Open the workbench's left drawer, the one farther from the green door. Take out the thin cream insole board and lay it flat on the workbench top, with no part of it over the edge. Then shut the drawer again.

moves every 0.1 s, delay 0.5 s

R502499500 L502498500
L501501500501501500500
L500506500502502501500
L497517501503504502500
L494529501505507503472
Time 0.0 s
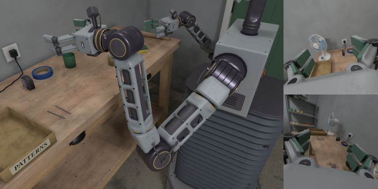C536 R515604535412507454454504589112e631667597 L443564418414510549549494587112e514656381

L493540500508509502500
L494548498510511501500
L496551495510511499500e526536533
L498552492510511497500e525529529
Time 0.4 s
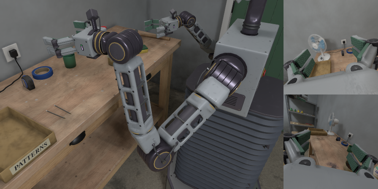C536 R515604535412507454454504589112e631667597 L442568418415508552552492585112e516660383

L500552491509511495500e523523522
L502553489508511493500e522518516
L504552487508511492500e520514511
L505550486508510491500e517511506
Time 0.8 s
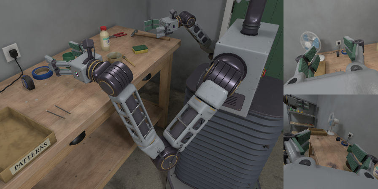C536 R515604535412507454454504589112e631667597 L439587417424499565564483575084e526677396

L506550485507510489500e516509502
R501498501 L508549484507510488500e514506499
L509550483507510488500e513505496
L509551484507510488500e512504494
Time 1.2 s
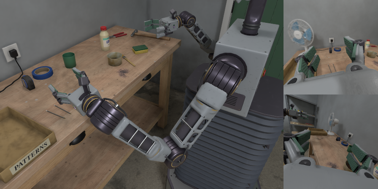C536 R515604535412507454454504589112e631667597 L439610412435496576573467561084e536685404

L508550486507510487500e510502493
L507550487507510487500e507501494
L506551491508510487500e508501492
L504551496509510487500e512500484
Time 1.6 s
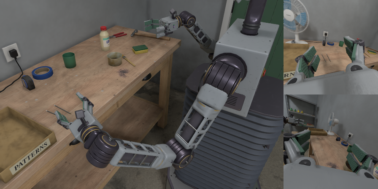C536 R515604535412507454454504589112e631667597 L441632405446496584574450545084e542689405

L502551501510510488500e509499486
L500550505511509489500e506498487
L498549511512508489500e502498492
L496548516512508489500
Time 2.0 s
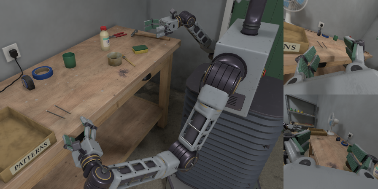C536 R515604535412507454454504589112e631667597 L444654400458495591568432528084e546690402

L493546523513507489500
L490542528513506491500
L490538531513505492500
L490531529511504493500
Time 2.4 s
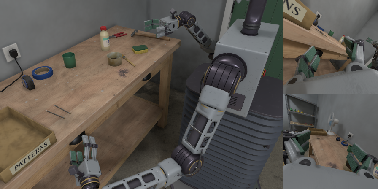C536 R514604535412507454454504589112e631667597 L444676401469486594558419507084e549689397

L492521523508503495500
L495512516505502497500
L498505508
L500501503
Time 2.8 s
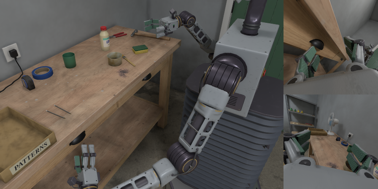C536 R514604535412507454454504589112e631667597 L440695412475471593545412485084e543688401

hold
L501498500500500500500
hold
L501498500500500500460
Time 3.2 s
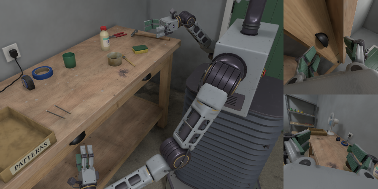C536 R514604535412507454454504589112e631667597 L437702419477464590540412475084e537686404

L502498503
L503499508
L503500515e503504512
L503500520
L502498521
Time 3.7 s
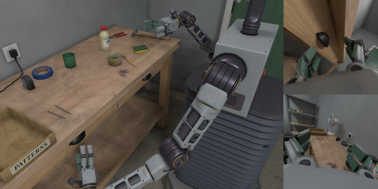C536 R514604535412507454454504589112e631667597 L437702419477464590540412475083e537686404

L500496517
L497494513
L496494512
L495493510
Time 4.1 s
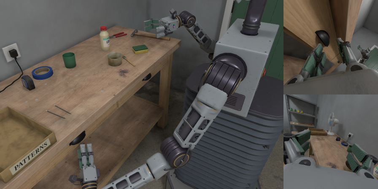C536 R514604535412507454454504589112e631667597 L437703425477464590540412475044e539688408

L495493508
L497494506
hold
hold
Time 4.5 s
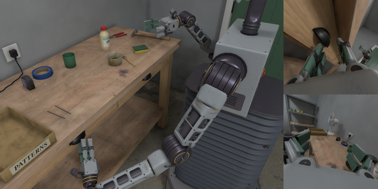C536 R514604535412507454454504589112e631667597 L436701431477464590540412475044e539689411

L501498500500500500468
hold
hold
hold
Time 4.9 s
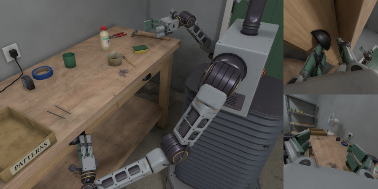C536 R514604535412507454454504589112e631667597 L435700433477464590540412475044e539688412

hold
hold
L505496498
L509495496
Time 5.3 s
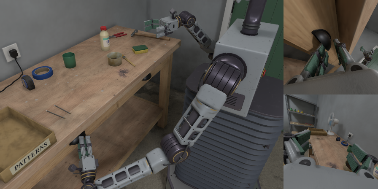C536 R514604535412507454454504589112e631667597 L434700434476464590540412475027e539688412

L514495492
L520495489
L527495484e518507498
L533495480e523508498
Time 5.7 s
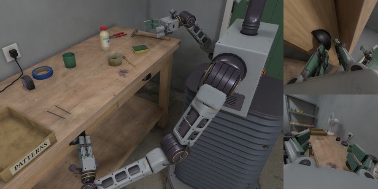C536 R514604535412507454454504589112e631667597 L434701434476464590541412476027e539689412

L539495476e529509495
L544495473e536509486
L548495470e541507480
L549495470
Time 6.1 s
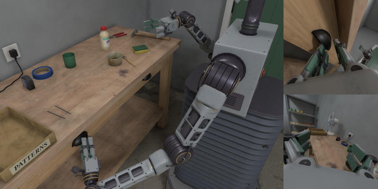C536 R514604535412507454454504589112e631667597 L440701430476464590541412476027e545691412

L550495469
L550495469
L550495469
L550494469e531498492
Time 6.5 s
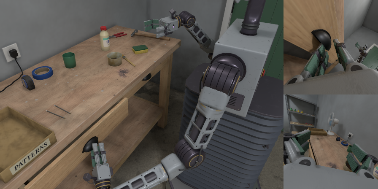C536 R514604535412507454454504589112e631667597 L456701420476464590541412476027e559695408

L550494469e532495487
L549494470e536491478
L548494470e539486468
L549494469e541480462
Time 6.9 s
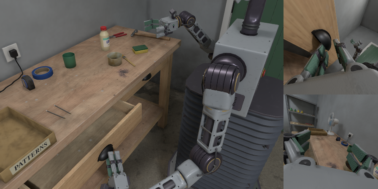C536 R514604535412507454454504589112e631667597 L475701408476464590541412476027e575695403

L548494470e540473458
L546494471499502499500e537469457
L539493476e529471463
L532493480e522475470
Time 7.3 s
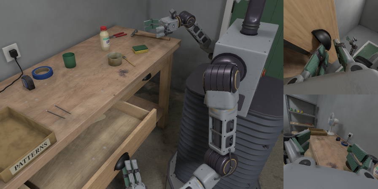C536 R514604535412507454454504589112e631667597 L494701397476464590541412475027e590692396

L523493486e513482481
L516493490e507489489
L509493494e503494493
hold
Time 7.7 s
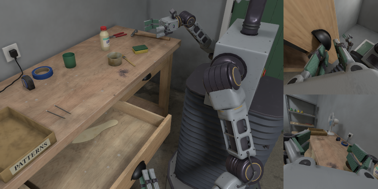C536 R514604535412507454454504589112e631667597 L511701386476463590541412475027e604682382

hold
hold
R502502497501499499500
R500508493502498497460
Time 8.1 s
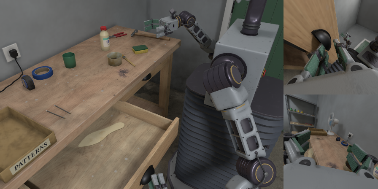C536 R514604535412507454454504589112e631667597 L516701383476463590541412475027e608678378

R497517486503497494500
R494524480504495491500
R492532475505494488500
R490537471506493486500
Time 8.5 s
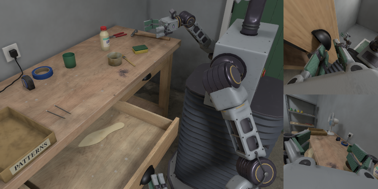C536 R514604535412508454454503589112e631667598 L516701383476463590541412475027e608678378

R490540468507492486500
R490540469507493487500
R491541469506493488500
R491540468505494489500
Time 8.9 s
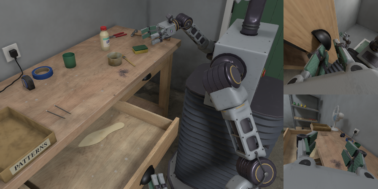C536 R510615527417521449449505586072e626666597 L516701383476463590541412475027e608678378

R491540468505494490500
R491539469504495492500
R492539469503496494500
R492539468503498496500
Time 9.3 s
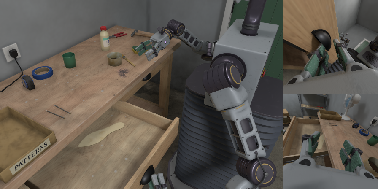C536 R505633513428541444441508580072e615665594 L516701383476463590541412475027e608678378

R492538467502499498500
R491538466502500499500
R489535465503502499500
R487531464505504498500
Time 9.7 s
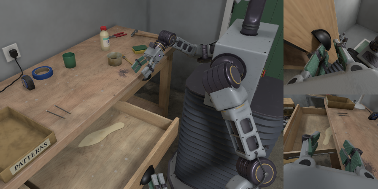C536 R500650500439553441436511576072e607667587 L516701383476463590541412475027e608678378

R484527462506506496500
R480524461508507494500
R477521461510508493500
R476518462512509492500e458481455
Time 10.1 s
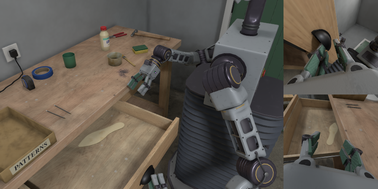C536 R495667485441557443437510577072e601672577 L516701383476463590541412475027e608678378

R477518468511509493500e460474462
R479517478508507495500e467472473
R485515492504504497500e479479486
R491509500502502499500e489487495
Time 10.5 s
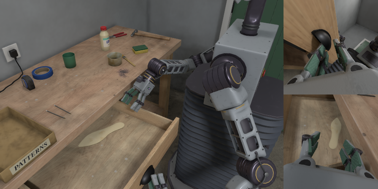C536 R486679469441568456444506583072e588671561 L516701383476463590541412475027e608678378

R497503503e496494499
R501498501e498498499
hold
hold
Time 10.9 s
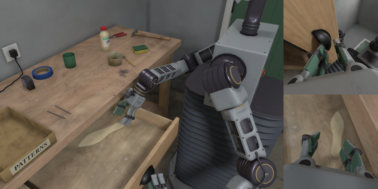C536 R476687458444578470453500588072e575661550 L516701383476463590541412475027e608677378

hold
hold
hold
R503495501
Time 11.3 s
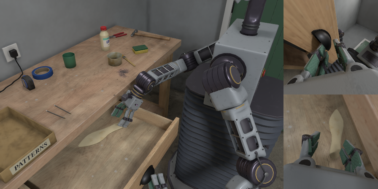C536 R475689459444578471453500588072e574660550 L516701383476463590541412475027e608678378

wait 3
R499502502500500500496
R496506505
R491511508
R489515509
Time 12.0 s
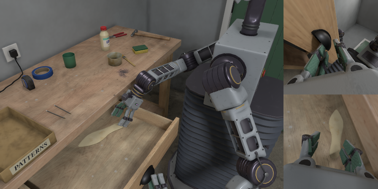C536 R475688459444578471453500588072e574660551 L516701383476463590541412475027e608678378

R489516509
R491515508
R493513506
R496511504
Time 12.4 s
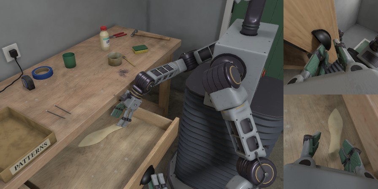C536 R473691461445578471453500588068e574660550 L516701383476463590541412475027e608678378

R499509503
R500506502
hold
hold
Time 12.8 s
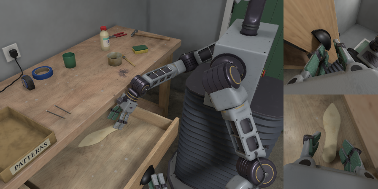C536 R468699464445578471453500588068e574660549 L516701383476463590541412475027e608678378

hold
R502498501
hold
hold
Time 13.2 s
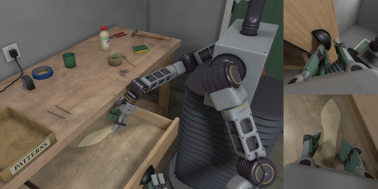C536 R467703465445578471453500588068e575661549 L516701383476463590541412475027e608678378

R502497500500500501476
R502496500
hold
R501498501500500500500
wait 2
R502498501500500500495
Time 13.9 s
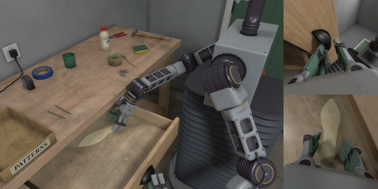C536 R467702465444578471453500588059e575661549 L516701383476463590541412475027e608678378

hold
hold
R504494499
R507490497
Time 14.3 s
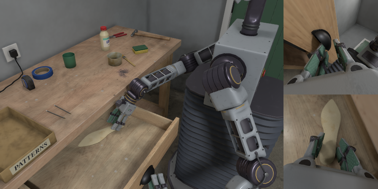C536 R467702465445578471453500588048e575661549 L516701383476463590541412475027e608678378

R512481493
R516475491
R520472488
R520475488
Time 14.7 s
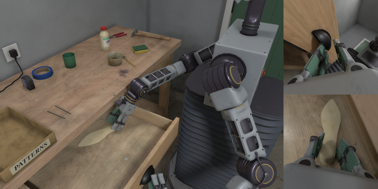C536 R467702465445578471453500588048e575661549 L516701383476463590541412475027e608678378

R516481491
R511488495
R506493498
hold
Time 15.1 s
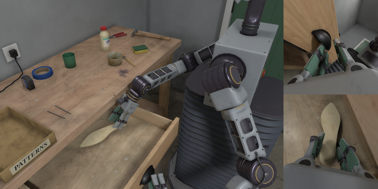C536 R472695462444578471453500588048e574660551 L516701383476463590541412475027e608678378

hold
hold
R505493498
R509486497
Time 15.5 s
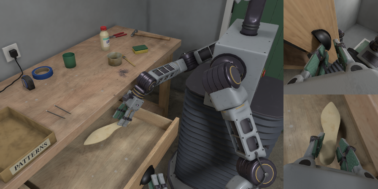C536 R477689458445578471453500588048e574660551 L516701383476463590541412475027e608678378

R516475496500497499500
R520465497499494497500
R520457504498490495500
R516455512497486496500e497489514
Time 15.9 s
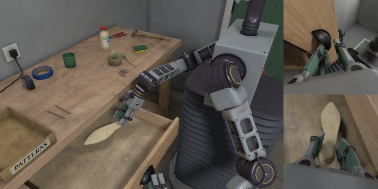C536 R477688458445578471453500588048e574660551 L516701383476463590541412475027e608678378

R507452521495485501500e502492520
R497454527493488506500
R486459533494493507500
R477467537496498506500
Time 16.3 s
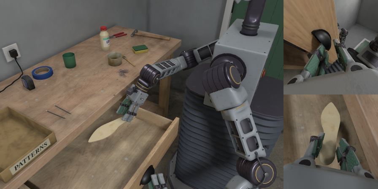C536 R484676457450579465446503584048e573657554 L516701383476463590541412475027e608678378

R469477539500503503500
R466485539502508501500
R463490540504511500500
R463495540505512499500e489484495
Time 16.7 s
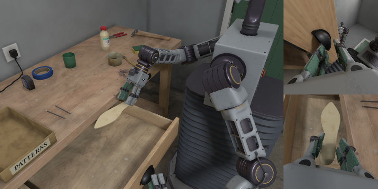C536 R483658468453574451433506574048e574653563 L516701383476463590541412475027e608677378

R465503537505512498500
R469511533504511498500
R480517522503508499500
R492521511
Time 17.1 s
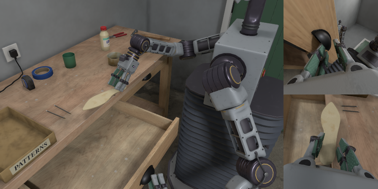C536 R468651484448574457439503579048e572647567 L516701383476463590541412475027e608677378

R500518502
R503513501
R503505500
hold
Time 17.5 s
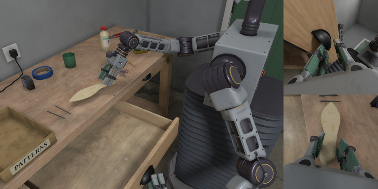C536 R454656497445578469451501587048e569642565 L516701383476463590541412475027e608678378

hold
hold
R502499500
R502500500
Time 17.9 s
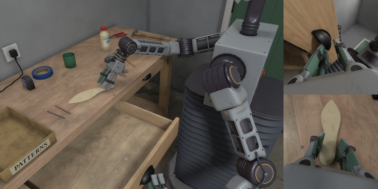C536 R454662498445578470452500588048e570645565 L516701383476463590541412475027e608678378

R502502500
R502497500 L502498500500500500500
hold
hold
R501499501
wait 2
R501498500500500500513
